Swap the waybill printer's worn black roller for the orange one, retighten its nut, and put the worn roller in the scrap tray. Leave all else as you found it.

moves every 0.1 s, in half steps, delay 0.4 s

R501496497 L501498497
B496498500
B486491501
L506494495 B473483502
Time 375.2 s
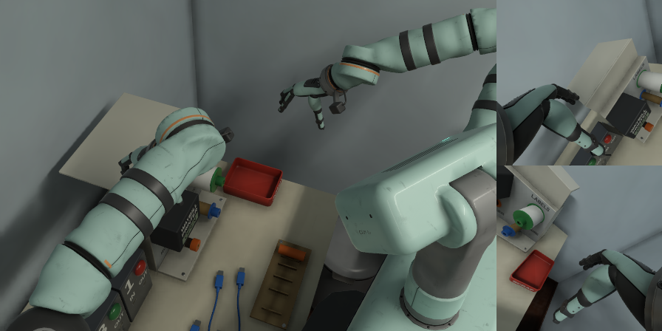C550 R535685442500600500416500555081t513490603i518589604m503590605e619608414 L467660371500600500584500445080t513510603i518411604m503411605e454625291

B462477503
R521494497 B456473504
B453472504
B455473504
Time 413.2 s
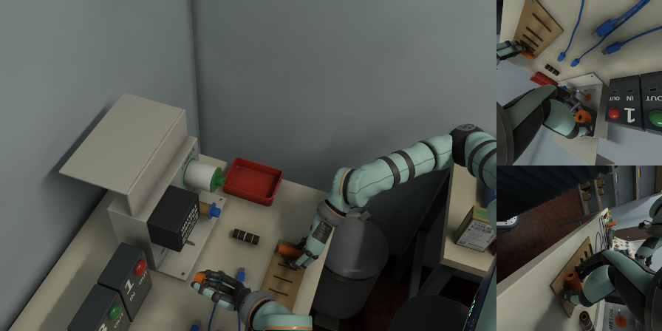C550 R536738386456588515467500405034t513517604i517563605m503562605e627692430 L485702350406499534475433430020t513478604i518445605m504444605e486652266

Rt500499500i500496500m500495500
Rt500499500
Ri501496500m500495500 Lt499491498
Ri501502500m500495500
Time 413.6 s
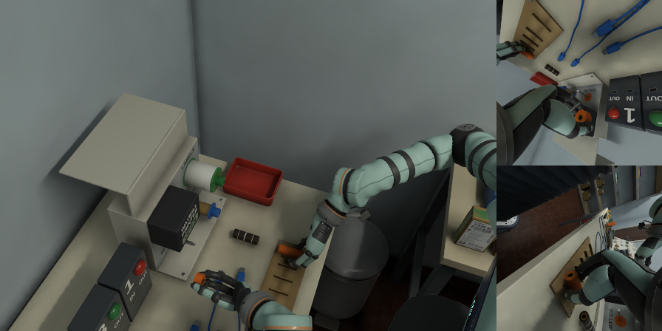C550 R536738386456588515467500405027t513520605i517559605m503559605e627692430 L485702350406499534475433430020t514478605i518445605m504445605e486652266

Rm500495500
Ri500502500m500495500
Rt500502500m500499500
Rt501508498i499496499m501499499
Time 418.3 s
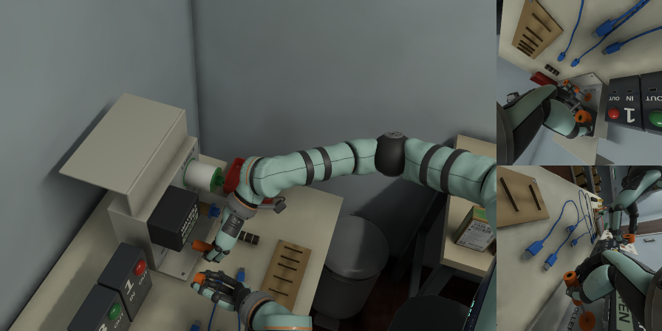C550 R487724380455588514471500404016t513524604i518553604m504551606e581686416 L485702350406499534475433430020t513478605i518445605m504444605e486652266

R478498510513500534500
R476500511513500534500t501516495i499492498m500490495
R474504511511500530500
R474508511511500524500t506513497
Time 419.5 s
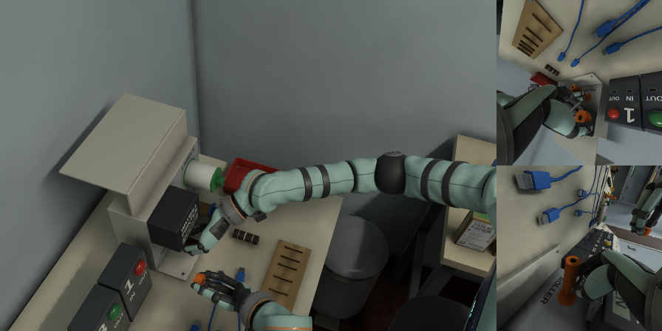C550 R473723385422557526471503404002t507532602i518552604m504543603e584696412 L485702349406499533475433430020t513478605i518445605m504444605e486652266

Rt500498500i501502500m500502500
Rt501498500i501502500m500503500
Rt501497501i500502500m500504501
Rt502492501i500506500m500510502
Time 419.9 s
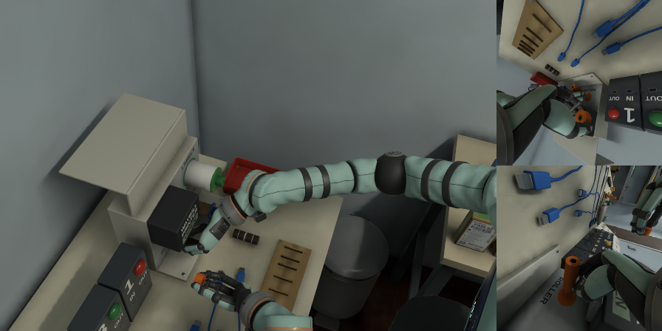C550 R473723385422557526471503404002t507532602i518552605m503542603e584696412 L485702349406499534475433430020t512478604i518445605m504444605e486652266

Rt505485502i499512500m500520503
Rt507483502m500524503
R501500497500500500500t507487501i499505500m501518501
Rt503496500i500499500m500504500
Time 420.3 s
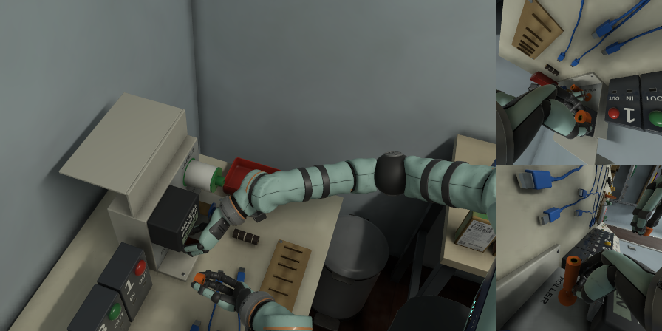C550 R473724385422557526471503404006t506531602i519555605m503544602e584696412 L485702349406499534475433430020t512478604i518445605m504444605e486652266

Rt500501500i500496500m500497500
Rm500495500
hold
hold
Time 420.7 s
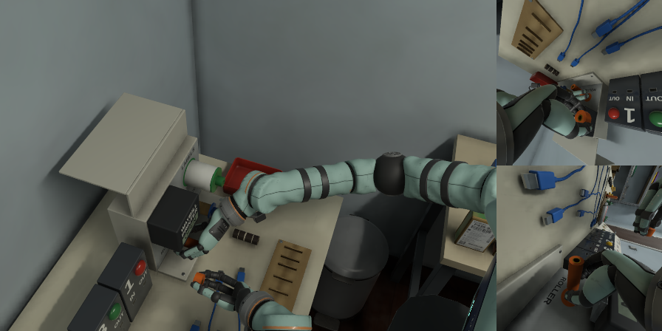C550 R473725385422557526471503404039t513514604i518565605m504567605e584696412 L485702350406500534475433430020t512478604i518445605m504444605e486652266

hold
R504496498
R514490496
R525484491 L503498501
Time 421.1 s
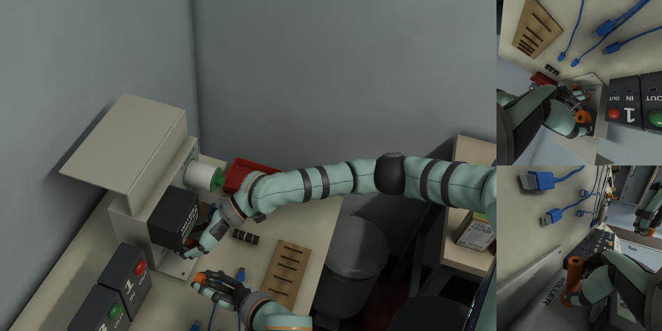C550 R473725385422557526471503404033t513516604i518561605m504562605e584696412 L485702349406499534475433430020t512478604i518445605m504444605e486652266

R538480487 L506508513502500499500
R547476488 L512522527504500498500
R558472498 L516532541507502497500
R567470512498502501500e554506526 L519540551510502498500t501491498
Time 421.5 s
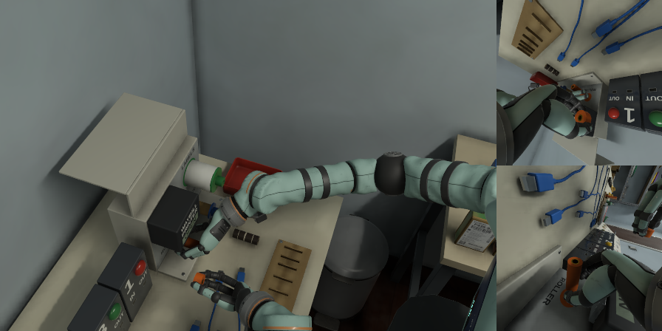C550 R475724385422557526471503404033t513516604i518561605m504562605e586696413 L485702350406499534475433430020t512478604i518445605m504444605e486652266

R570472534e565498532 L523550560510500498500
R571474556498502501500 L526556567511500495500t502489497i500506498
R573478564 L527556569511502495500t501487497m500505498
R571478565498502501500 L522554564511502495500i499507498m500506498e530548557
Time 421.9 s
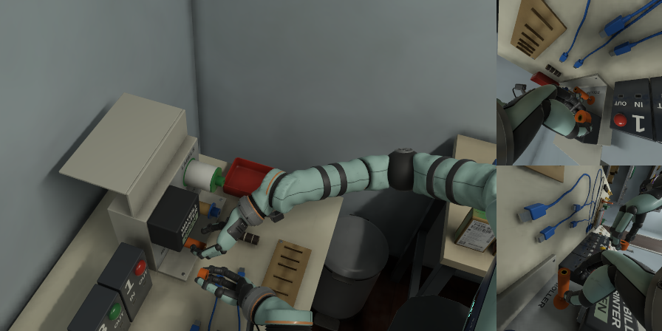C550 R486719384422557526470503405033t513516604i518561605m504562605e596698418 L487708357406500534474437427020t512478604i518445605m504444605e487660274

R568478564498504501500 L500540555509502496500e522526545
R564478559 L479524542505502498500e514508531
R555480550499502498500 L470510527
R548482542 L469500514
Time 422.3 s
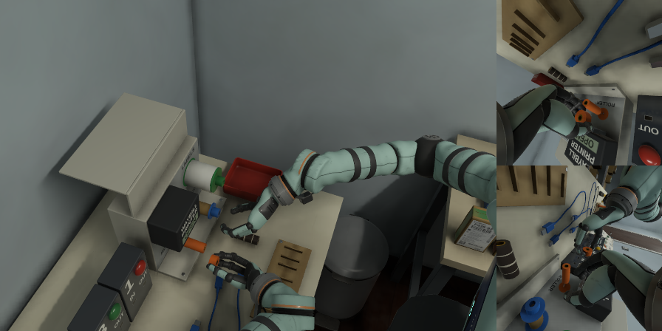C550 R502714396422557527469502405033t513516604i518561605m504562605e613693428 L492721372406499534472444422020t513477604i518446605m504444605e493673288

R539486533498502501500 L482496504t501489497i500505498m501505498
R529490524 L495496498t500491498i500504499
R515492513
Lm500504499
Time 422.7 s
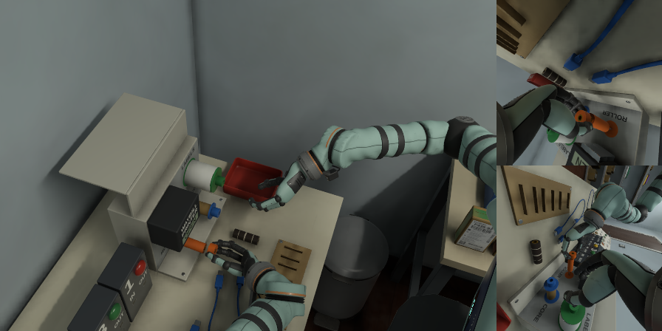C550 R515710409423557528467501406033t513516604i518561605m504562605e627685433 L487727381406499534471447420020t513477605i517446605m503444605e495674292

hold
hold
hold
hold
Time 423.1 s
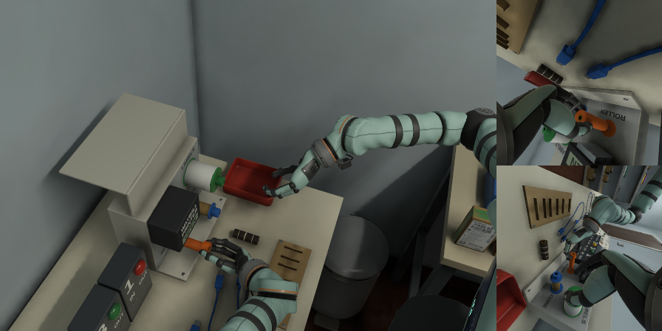C550 R520708414423557528466500406033t513516604i518561605m504562605e632683434 L486726381406500534471447420020t512478605i517445605m504444605e494674292

R500498496
L500498496
R500496496
hold
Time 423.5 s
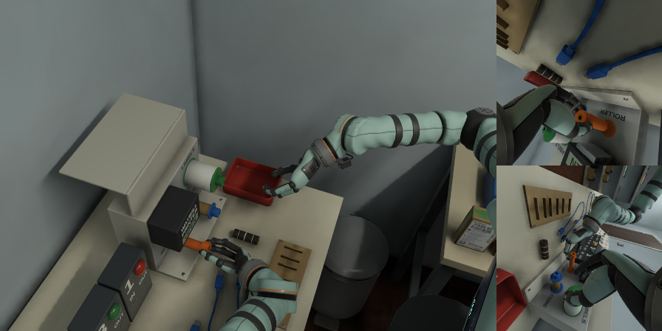C550 R520708414423557528466500406033t513516604i518561605m504562605e632683434 L486726381406500534471447420020t512477605i517445605m504444605e494674292

hold
L489496500
L480498505
L480498505
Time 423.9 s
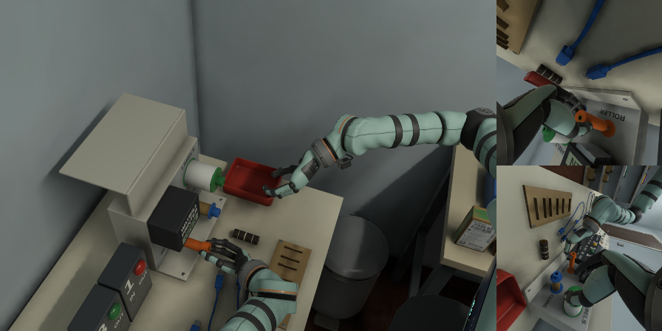C550 R520708414423557528466500406033t513516604i518561605m504562605e632683434 L485727381406500534471447420020t512477605i517445605m504444606e494674292

L486496502
L490496502
L492496501
L496496500
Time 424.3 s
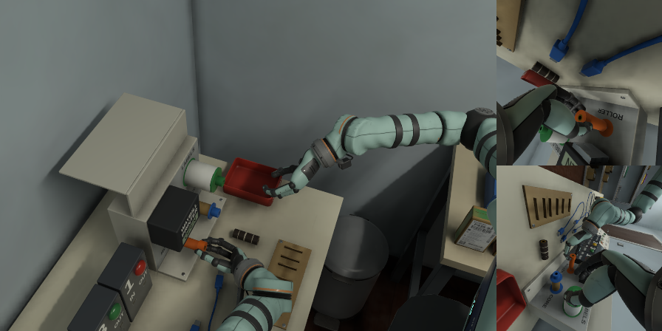C550 R520708414423557528466500406033t513516604i518561605m504562605e632683434 L482727382406500534471447421020t512477605i517445605m504444606e494673292

L497496499496500502500
L497496499472500510500t500490498i500505499m500506498e504468529
L498494496444500521500t500489497i500506498
L498494496427498528500t500487497i500507498
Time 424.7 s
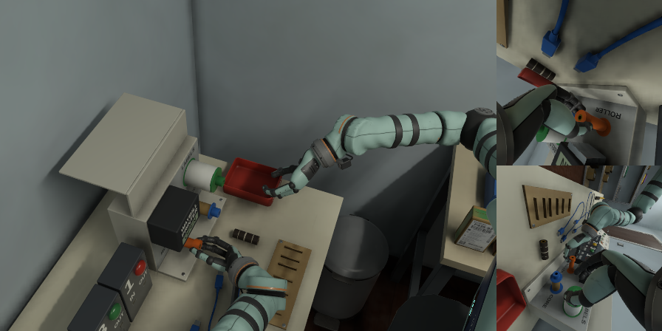C550 R520708414423557528466500406033t513516604i518561605m504562605e632683434 L480727382406500535471447421020t512477605i517445605m504444606e494673292

L497494499420498532500m501507498
L499494498419500530500e545454576
L499494498426500527500t499488496
L499494498455498516500
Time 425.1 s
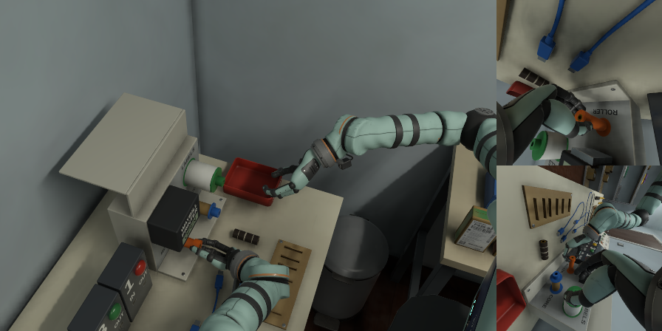C550 R520708414423557528466500406033t513516604i518561605m504562605e632683434 L480727382406499535480419445019t513477605i518445605m503444605e496663301

hold
hold
L499496498498500501500
hold
